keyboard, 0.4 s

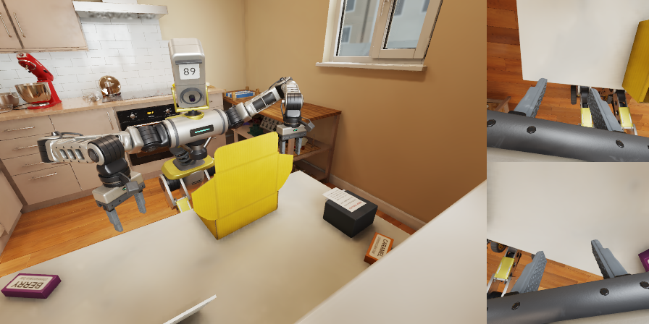R -330 408 477, 1 100 0, -43 1 -90, 69. L 179 382 816, 0 100 1, -92 1 -39, 62. Base. Camera 1309, -2 45 89, 100 3 0

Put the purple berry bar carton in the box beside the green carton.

R> a101 f11 s48 q9
